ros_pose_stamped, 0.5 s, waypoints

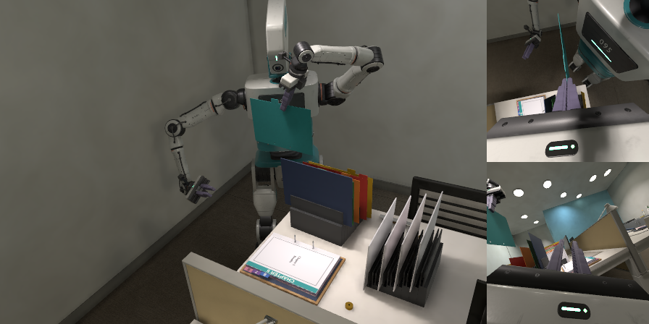R 405 -322 910, 70 62 37, 70 -48 -53, 20. L 310 17 1250, -26 -33 -91, -84 53 5, 0. Base. Camera 1846 84 1891, -86 -14 -50, -11 99 -11
right_pose: {position: {x: 0.4048, y: -0.3220, z: 0.9104}, orientation: {x: -0.560, y: -0.033, z: -0.651, w: 0.511}}
right_gripper: {position: 0.0205}
left_pose: {position: {x: 0.3104, y: 0.0175, z: 1.2496}, orientation: {x: 0.476, y: -0.853, z: 0.081, w: 0.197}}
left_gripper: {position: 0.0005}
base: {forward: 0.0000, left: 0.0000, turn_left: 0.000}

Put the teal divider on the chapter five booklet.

right_pose: {position: {x: 0.3323, y: -0.3505, z: 0.9432}, orientation: {x: -0.502, y: -0.182, z: -0.708, w: 0.463}}
left_pose: {position: {x: 0.3189, y: -0.0697, z: 1.3067}, orientation: {x: 0.463, y: -0.845, z: 0.164, w: 0.210}}
left_gripper: {position: 0.0000}
base: {forward: 0.0001, left: -0.0001, turn_left: 0.000}
